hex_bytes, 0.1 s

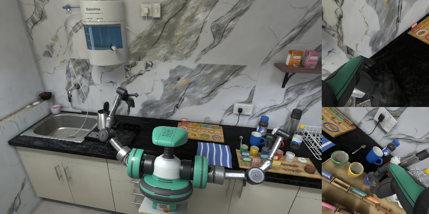R 769 889 1107, 1 100 1, 22 -2 97, 15, tips 15 32 124, 24 61 125, 6 62 125, -10 40 66, -21 39 59. L -245 702 1362, 0 100 0, -20 0 -98, 96, tips 15 12 123, 21 -106 124, 4 -106 125, -13 -107 122, -28 -104 102. Base. Camera 1010, 0 45 89, 100 1 0

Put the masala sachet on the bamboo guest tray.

7537938228118097FAD86800800800800800800800800800800800800800800800800800800800800800000800800800800800800800800800800800800800800800800800800
